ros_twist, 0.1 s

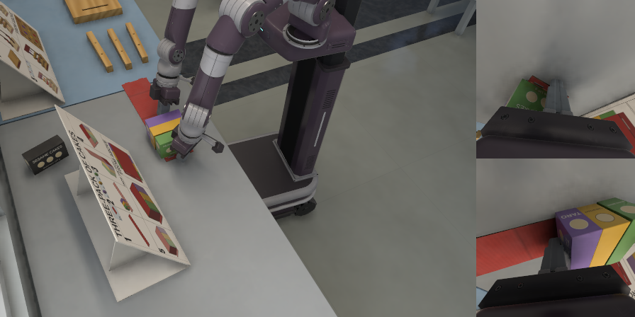R 501 171 879, 26 27 -93, -21 95 22, 0. L 478 320 865, 15 -21 -97, 79 61 0, 0. Base. Camera 664 1129 1888, -26 -57 -78, -94 34 6

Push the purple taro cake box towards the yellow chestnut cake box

right_twist: {linear: {x: -0.005, y: 0.027, z: -0.004}, angular: {x: 0.00, y: 0.00, z: 0.00}}
right_gripper: {position: 0.000}
left_twist: {linear: {x: 0.000, y: 0.000, z: 0.000}, angular: {x: 0.00, y: 0.00, z: 0.00}}
left_gripper: {position: 0.000}
cmd_vel: {linear: {x: 0.000, y: 0.000}, angular: {z: 0.00}}
